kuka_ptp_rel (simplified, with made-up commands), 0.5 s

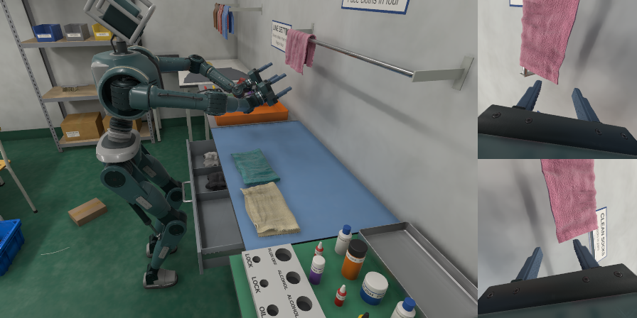R joints 83 7 -108 63 -38 -72 36, 714 -27 1118, 88 0 47, -47 0 88, 60. L joints 84 29 -108 76 -45 -69 41, 712 168 1126, 88 1 47, 47 0 -88, 60. Torso joints 395. Base. Camera 242 -1219 1472, 18 84 -52, 98 -21 0

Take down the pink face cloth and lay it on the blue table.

R: PTP_REL {A1 -1.65, A2 -7.72, A3 -1.06, A4 -19.24, A5 -6.19, A6 4.66, A7 10.05}
L: PTP_REL {A1 -0.53, A2 -6.51, A3 -0.79, A4 -14.95, A5 -5.18, A6 1.38, A7 8.83}
